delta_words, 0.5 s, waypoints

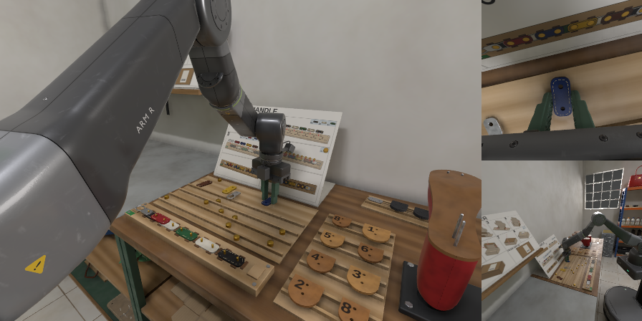R 85 362 638, 0 100 0, 72 0 -69, 25. Base. Camera 381, 0 35 94, 100 1 0

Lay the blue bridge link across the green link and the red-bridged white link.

R left 53 up 47 near 32 cw 15 close 8
